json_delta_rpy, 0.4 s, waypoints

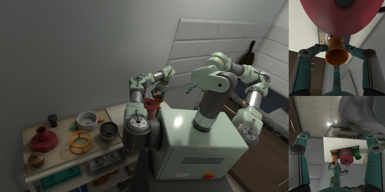R 340 -162 1147, 0 0 -100, 0 100 0, 142, tips 0 -82 147, 71 41 147, -71 41 147. L 612 -24 930, 9 3 -100, 21 98 5, 52, tips 0 33 147, 30 -17 146, -30 -18 146. Base. Camera -342 305 1672, 78 -18 -60, -10 -98 17

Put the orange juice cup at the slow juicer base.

{"right": {"position": {"x": 0.0, "y": 0.1, "z": 0.0}}, "left": {"position": {"x": -0.5, "y": 3.2, "z": -5.5}, "grip": 0.27, "thumb": {"thumb_x": 0.0, "thumb_y": -9.9, "thumb_z": -2.6}, "index": {"index_x": -14.7, "index_y": 7.3, "index_z": -5.0}, "middle": {"middle_x": 13.9, "middle_y": 7.3, "middle_z": -4.8}}, "base": {"forward": -0.1, "left": 0.0, "turn_left": 0.0}}
